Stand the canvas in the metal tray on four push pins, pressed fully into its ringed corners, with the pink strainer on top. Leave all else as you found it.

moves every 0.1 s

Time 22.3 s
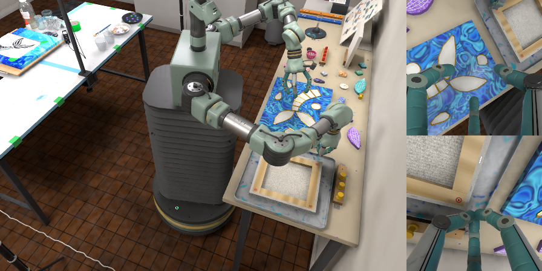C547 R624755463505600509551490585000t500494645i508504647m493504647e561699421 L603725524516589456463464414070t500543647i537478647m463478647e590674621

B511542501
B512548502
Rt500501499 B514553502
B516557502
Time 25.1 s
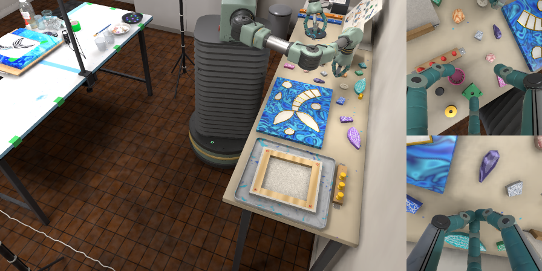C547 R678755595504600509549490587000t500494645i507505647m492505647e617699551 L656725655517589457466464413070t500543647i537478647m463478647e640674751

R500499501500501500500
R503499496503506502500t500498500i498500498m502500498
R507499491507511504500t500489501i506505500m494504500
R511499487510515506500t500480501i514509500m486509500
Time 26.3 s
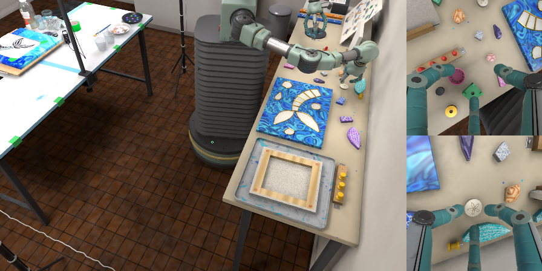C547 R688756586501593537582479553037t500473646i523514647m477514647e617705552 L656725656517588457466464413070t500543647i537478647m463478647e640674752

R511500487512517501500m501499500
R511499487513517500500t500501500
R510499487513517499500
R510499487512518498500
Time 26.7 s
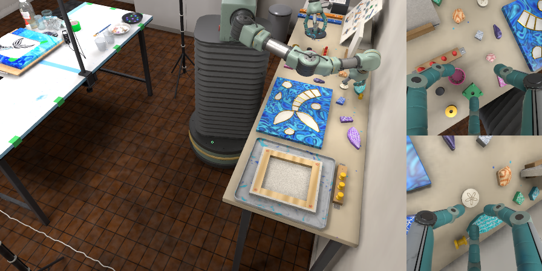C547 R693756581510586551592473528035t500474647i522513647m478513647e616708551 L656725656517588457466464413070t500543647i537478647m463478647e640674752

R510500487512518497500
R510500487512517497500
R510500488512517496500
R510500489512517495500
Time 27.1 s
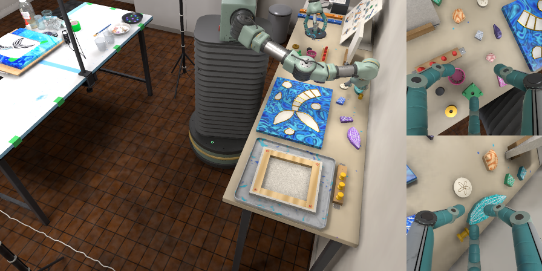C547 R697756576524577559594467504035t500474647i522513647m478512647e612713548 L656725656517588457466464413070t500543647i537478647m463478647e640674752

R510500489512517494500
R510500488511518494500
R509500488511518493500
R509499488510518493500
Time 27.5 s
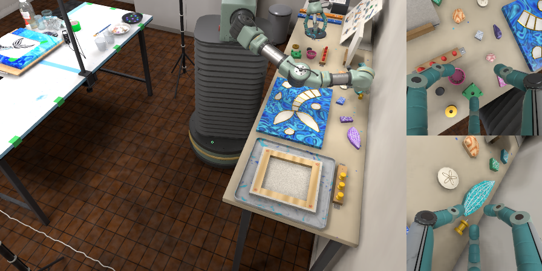C547 R702756572541567562590462480035t500474647i522513647m478512647e607720545 L656725656517589457466464413070t500543647i537478647m463478647e640674752

R509499489510516493500
R506498493507511495500
R503499497504506497500
hold
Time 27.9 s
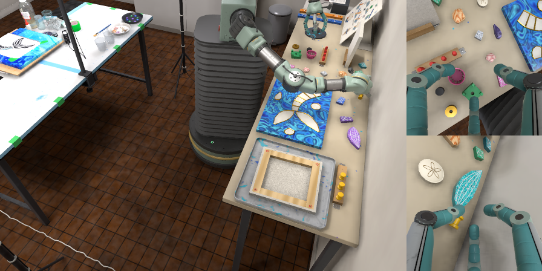C547 R705756569554558561584459463035t500474647i522513647m478512647e602725543 L656725656517589457466464413070t500543647i537478647m463478647e640674752

hold
hold
R500511500500499499500
R501523498500498500500
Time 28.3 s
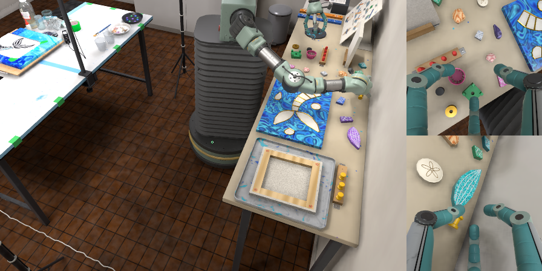C547 R705757569555557561583459463035t500474647i522513647m478512647e602726543 L656725656517589457466464413070t500543647i537478647m463478647e640674752

R501526499
R500518500
R499511501
R498508501
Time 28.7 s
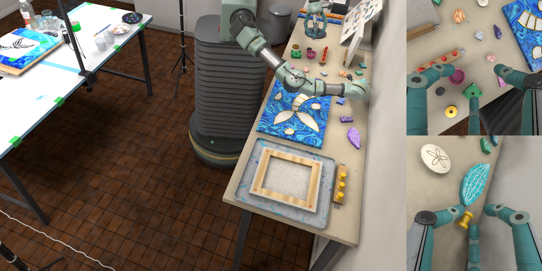C547 R705765568554557562584460464035t500474647i522513647m478512647e604728546 L656725656517589457466464413070t500543647i537478647m463478647e640674751

R498505502
hold
hold
hold
R499499500
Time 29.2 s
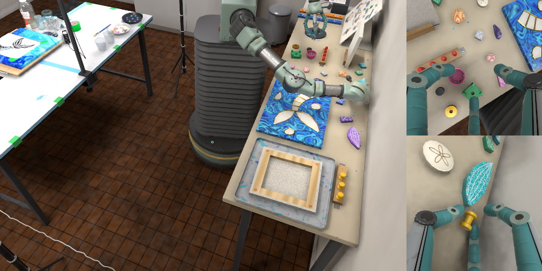C547 R705767568554558562584460464035t500474647i522513647m478512647e604729547 L656725656517589457466464413070t500543647i537478647m463478647e640674751

R498500500t500505500i496497500m504498500
R498500500i495497500m505497500
Rt500505500m505497500
Rt500506500i495497500m505497500
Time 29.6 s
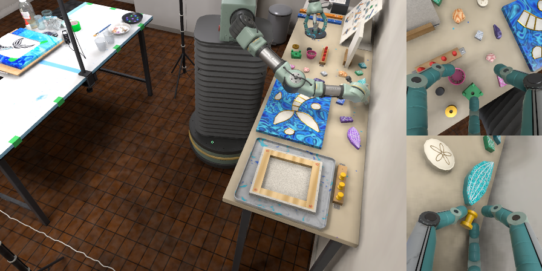C547 R705767568554558562584460464027t500479647i519511647m481511647e604729547 L656725656517589457466464413070t500543647i537478647m463478647e640674751

Rt500505500i495497500m505497500
Rt500505500i495497500m505497500
Rt500505500i495497500m505497500
Rt500506500i495497500m506497500
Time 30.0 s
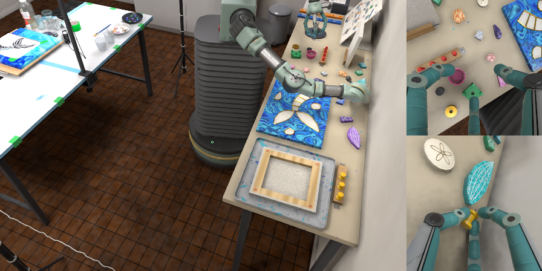C547 R705767568554558562584460464015t500484647i514508647m486508647e604729547 L656725656517589457466464413070t500543647i537478647m463478647e640674752

Rt500500499i495497499m501499499
Ri495497499
Rt500502499i499499499m503497498
Rt500510497i493496496m511493495
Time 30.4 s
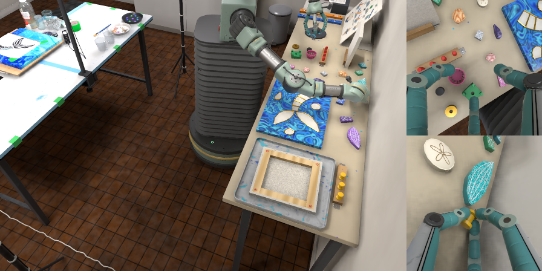C547 R705767568554558562584460464012t500484647i509505647m487508647e604729547 L656725656517589457466464413070t500543647i537478647m463478647e640674752

Rt500515494i486492491m518489490
hold
Rm514489491
Ri490495494m511489493
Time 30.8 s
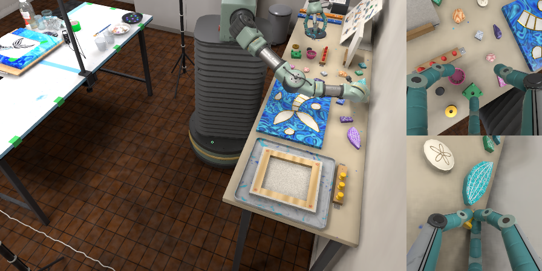C547 R705767568554557562584459464003t500489646i507503645m492508646e604729547 L656725656517588457466464413070t500543647i537478647m463478647e640674751

R499500501i489494493m513489492
Rt500512494i488493492m514489491
Rt500513493i486493491m515488489
Rt500514493i485492490m516488489
Rt500515492i484492489m517487488
Rt500512494i487493491m514488490
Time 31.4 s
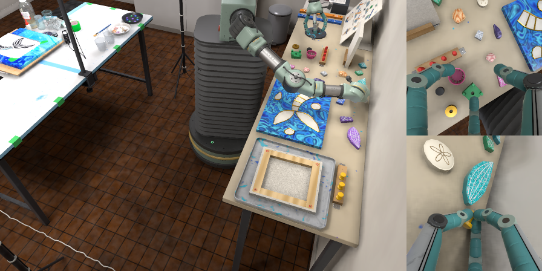C547 R705767568554557562584460464003t500489646i507503645m493508646e604729547 L656725656517588457466464413070t500543647i537478647m463478647e640674751

Rt500503497i497499496m504494495
Rt500492499i509506500m492502499
Rt500488500i513509501m487504500
Rt500487501i514509503m485505502
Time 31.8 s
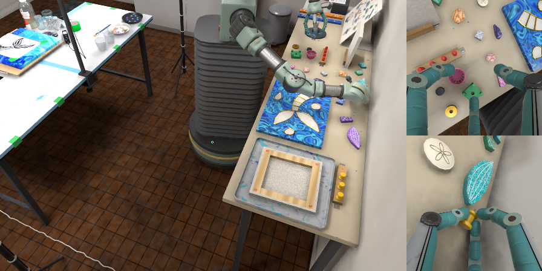C547 R705767568554558561584460464014t500483645i512507645m488509645e604729547 L656725656517589457466464413070t500543647i537478647m463478647e640674751

Rt500492501i509505502m488504502
Rt500498501i503502501m496502501
hold
Ri499499500m501499500
Rt500504499i494497498m506496498
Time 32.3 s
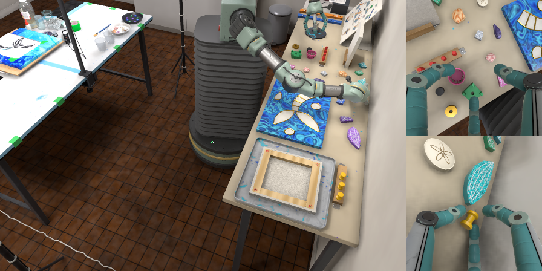C547 R705767567554558562584460464032t500476647i520512647m479512647e604729547 L656725656517589457466464413070t500543647i537478647m463478647e640674751

Ri496497498m505497498
Rt500500499i501501500m500501500
Rt500498500m497502501
hold
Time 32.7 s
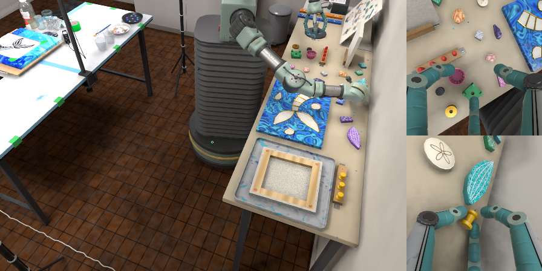C547 R705768567554558562584460464027t500478646i518511646m481511646e604729547 L656725656517589457466464413070t500543647i537478647m463478647e640674751

hold
hold
R499499501499498499500
R499500501499497499500t500503500i497498500m503498500
R499500502500497500500t500504500m504498500
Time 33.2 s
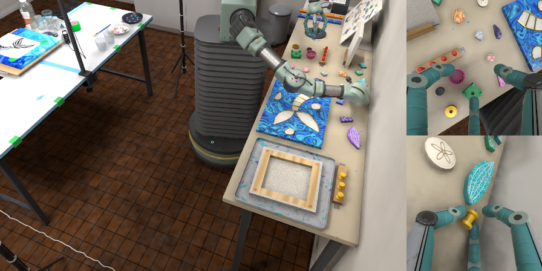C547 R705768567553558562584459466030t500477646i520512646m480512646e605729547 L656725656517589457466464413070t500543647i537478647m463478647e640674752

Ri496498500
R499499501500499500500t500504500i496498500m504498500
Rt500504500i496498500m504497500
Ri496498500m504497500
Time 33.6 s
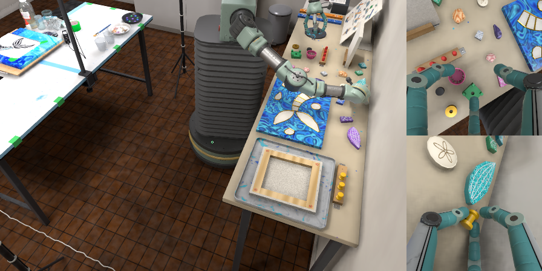C547 R705768567552558563585459467019t500483646i515509646m485509647e606728548 L656725656517589457466464413070t500543647i537478647m463478647e640674752

Rt500504500i496497500m504497500
Rt500504500i496497500m504497500
Rt500499501i500499500m501499500
Rt500504498i493496496m508495496
